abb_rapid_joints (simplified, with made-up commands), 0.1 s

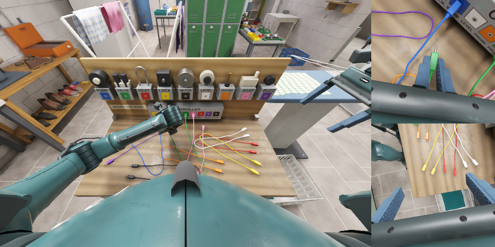R joints 47 82 -28 98 113 -103 -70, 377 -401 315, -2 43 -90, 100 0 -2, 110. L joints 47 19 -66 99 19 -103 91, 495 93 95, 45 25 -86, 50 -87 1, 12. Torso joints 450. Base. Head 0 49. Camera 107 0 575, 66 0 -75, 0 -100 0
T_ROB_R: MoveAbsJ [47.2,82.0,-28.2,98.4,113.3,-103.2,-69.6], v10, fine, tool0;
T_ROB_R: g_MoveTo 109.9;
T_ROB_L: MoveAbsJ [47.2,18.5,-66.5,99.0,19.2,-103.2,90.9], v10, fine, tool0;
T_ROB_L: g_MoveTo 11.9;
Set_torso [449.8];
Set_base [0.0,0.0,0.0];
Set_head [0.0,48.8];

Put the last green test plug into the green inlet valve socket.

T_ROB_R: MoveAbsJ [47.2,82.0,-28.2,98.5,113.2,-103.2,-69.6], v10, fine, tool0;
T_ROB_L: MoveAbsJ [48.4,24.1,-63.5,104.8,22.8,-103.4,85.9], v300, fine, tool0;
T_ROB_L: g_MoveTo 0.0;
Set_base [0.2,0.0,0.0];
